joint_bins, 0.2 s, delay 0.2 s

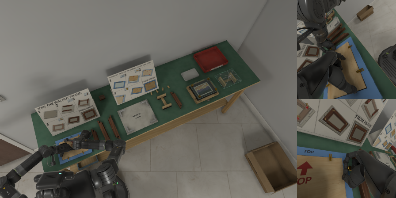R joints 35 26 -63 105 5 -101 91, 433 -132 13, 0 -1 -100, 83 -56 0, 0, tips 19 38 107, 24 48 107, 6 44 67, -10 41 61, -21 40 55. L joints 57 36 -85 102 77 -47 -28, 368 31 25, 0 0 -100, -6 100 0, 69, tips 15 10 122, 15 -103 124, 6 -44 74, -10 -40 66, -21 -39 60. Torso joints 392. Base. Camera -244 -359 1709, 41 -21 -89, -43 -90 1

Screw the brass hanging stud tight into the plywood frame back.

128 128 128 128 128 128 128 0 127 124 130 127 132 130 128 128 130 128 128 129 128 128 128 128 128 128 128 128 128 128 142 128 128 128 128 128 128 128 128 128 128 128 128 128 128 128 128 128 128 128
